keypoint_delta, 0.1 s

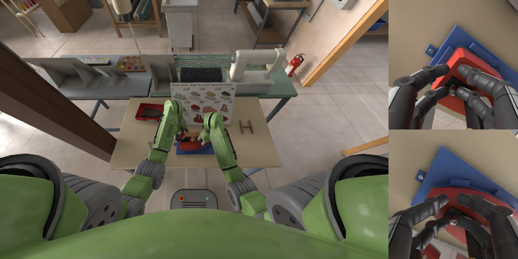R 72 737 342, -6 99 9, -82 0 -57, 10, tips 18 -14 146, 18 12 146, -18 13 146, -18 -13 147. L -83 737 370, 6 99 -10, 82 1 58, 10, tips 18 13 147, 18 -13 146, -18 -13 146, -18 13 146. Base. Head 0 60. Camera 827, 0 87 50, 100 0 0

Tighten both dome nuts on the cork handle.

R507500507489499505497499484t500498500i500503500m500503500r500497500 L493499492503500519510500496t500503500i500497500m500498500r500504500 B500500500 E500499
